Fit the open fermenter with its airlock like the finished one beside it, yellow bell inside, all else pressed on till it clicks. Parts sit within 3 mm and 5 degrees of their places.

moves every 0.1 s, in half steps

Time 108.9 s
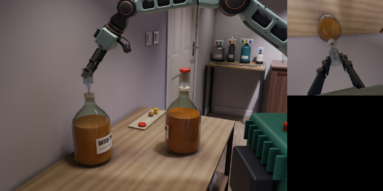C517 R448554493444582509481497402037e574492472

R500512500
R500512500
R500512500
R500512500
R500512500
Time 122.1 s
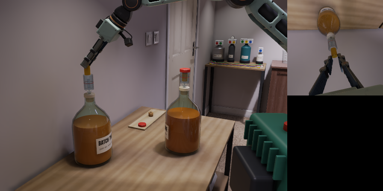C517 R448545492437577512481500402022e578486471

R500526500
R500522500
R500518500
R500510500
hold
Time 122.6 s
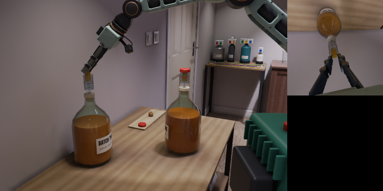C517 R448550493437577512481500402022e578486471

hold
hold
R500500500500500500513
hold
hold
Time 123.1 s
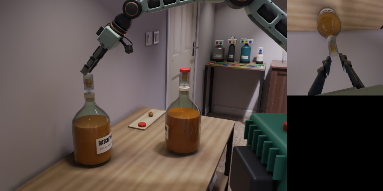C517 R448550492437577512481500402034e578486471

hold
hold
hold
hold
hold
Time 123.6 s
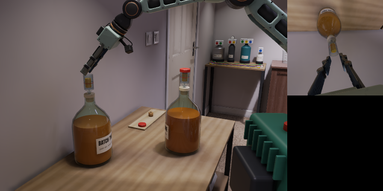C517 R448550492437577512481500402035e578486471

hold
hold
hold
R506490500
R513480500
R521472506
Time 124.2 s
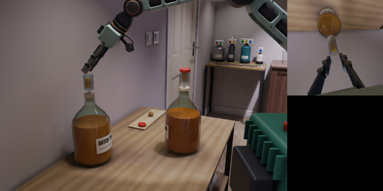C517 R449548492437577512481500402035e579485471

R529474515
R540486531499498497500
R551498548499496497525
R555518565499496497500
R558534576499498496500
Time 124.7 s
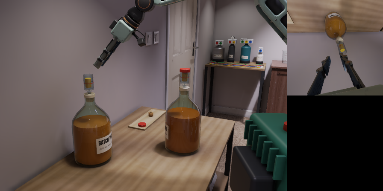C517 R460546502437577511483500401043e589478476

R556548580498498495500
R551554576499498496500
R549560577499498496500
R547566575
R546570574499498497500
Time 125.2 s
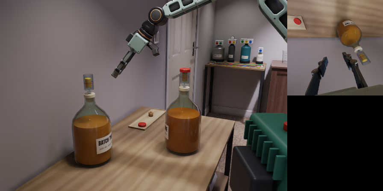C517 R474561523440579509485500401060e595478489

R542570571499498497500
R541572568499498497500
R541576568
R539578567501500498500
R539578563501500496500
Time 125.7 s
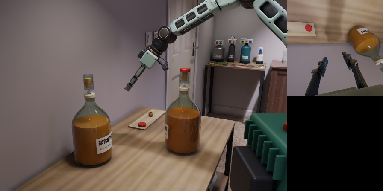C517 R484579540441580508486499401060e598485504

R537582562
R537582562499500497500
R536582560
R536586558
R532588554
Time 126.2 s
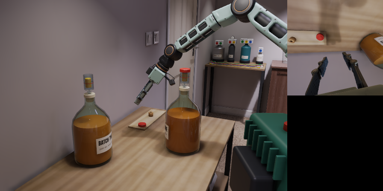C517 R495603558443582507487499401060e601498519

R530588553
R528590551501502498500
R522586544
R514574533
R507556522
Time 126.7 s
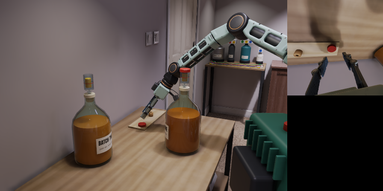C517 R502626570444582508486499401060e602516530

R500534511
R497520503500502500500
R497508501
hold
hold
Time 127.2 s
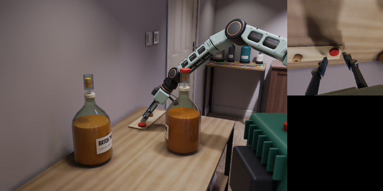C517 R502632572444582508485499401060e601521531

hold
R493510502
R487522502
R485528501
R487526502
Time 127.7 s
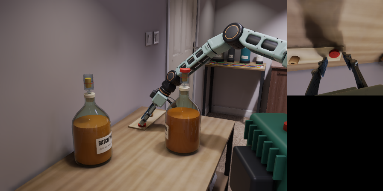C517 R499636573444582508485499401060e599525531

R491520501
R494514500
hold
R500502500
R500500500500500500471
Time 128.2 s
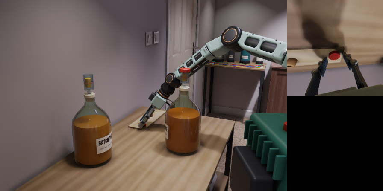C517 R498639573444582508485500401060e598528531

hold
hold
hold
hold
hold
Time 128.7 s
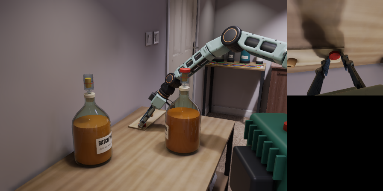C517 R498639572444582508485499401042e598528531

hold
hold
R500486500
R501470498
R496450492
R492436487
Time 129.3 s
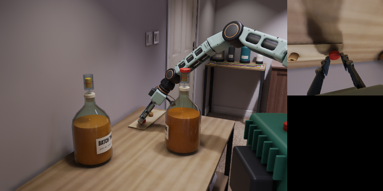C517 R498631571443582508485500401042e598523530

R484418473500500500500
R478408460
R473406452
R470406449
R467410445
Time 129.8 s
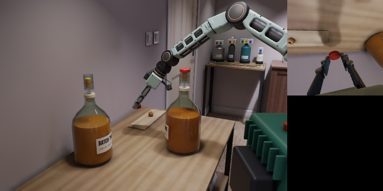C517 R491606560443582509485500401042e597504520

R467412443
R465414443500502500500
R464416440
R463418438
R461416437
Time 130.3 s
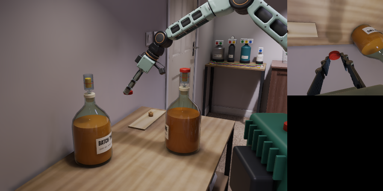C517 R482585545443582509484500401042e593490505

R459420436
R460424434
R457424431500502500500
R457426431
R454428428
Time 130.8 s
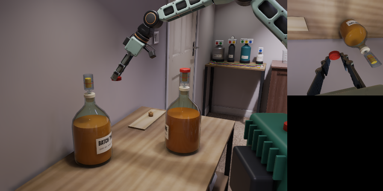C517 R470562525444582509483500401042e590483490

R454434428
R450438427
R448442421502502501500
R446450419
R445460418
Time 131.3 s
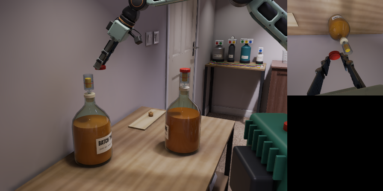C517 R457547506444582511482500402042e582484478

R451480431
R460498445
R473510463
R485514477
R493516491
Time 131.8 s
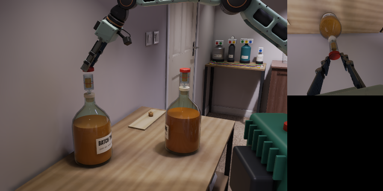C517 R448547493444582511482500402042e574491471

R497512497
hold
R500502500498502499500
hold
R500500500500500500500
hold
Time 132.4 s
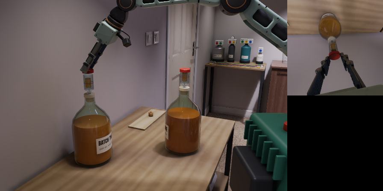C517 R448548492444582510482500402042e574491471

R500502500
R498508499
R497514501
R497514501
R499512502
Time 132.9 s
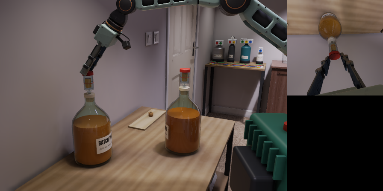C517 R447550493444582510482500402042e573492471

R500514500
R500520500
R500526500
R500534500
R501542498
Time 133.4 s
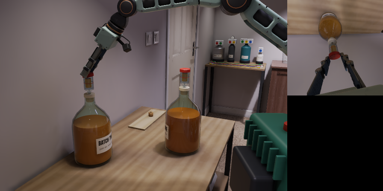C517 R447553493443581511482500402043e574491471

R500538500
R500538500
R498544499
R498546499
hold
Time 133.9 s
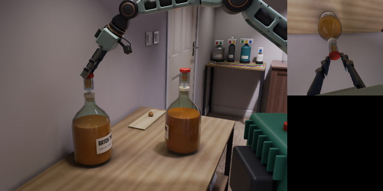C517 R448553493441580511482500402042e574491471

hold
R498532499
R498522499
R498512499
R498506499
R500504500
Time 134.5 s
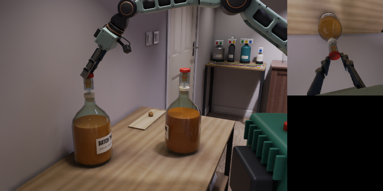C517 R447553493443581511482500402042e574491472

R500504500501500498515
hold
hold
R498500499
hold
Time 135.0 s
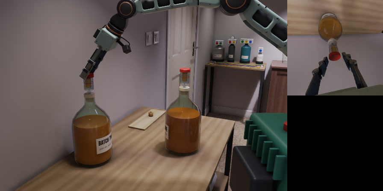C517 R447553493444582511482500402057e574492471

hold
hold
R507486498500500500523
R516472497
R529458496
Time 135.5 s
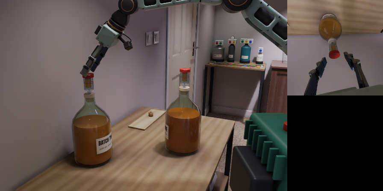C517 R450549492443582511482500402077e575489471

R541452493
R555450490
R564456487
R562468488
R555480490
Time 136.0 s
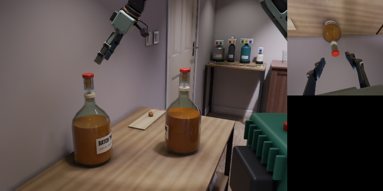C517 R465538489443581511481500402080e589475469

R539490493
R525496496
R511500498
hold
R500500500
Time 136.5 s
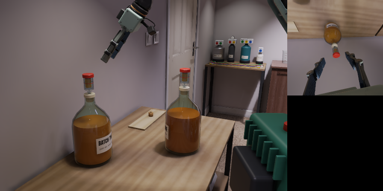C517 R469537488443582511481500402080e595471468

hold
hold
hold
hold
hold
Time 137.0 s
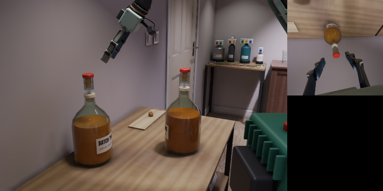C517 R469537488444582511481500402080e595471468

hold
hold
hold
hold
hold
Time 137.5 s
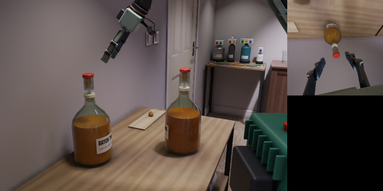C517 R469537488444582511481500402080e595471468

done
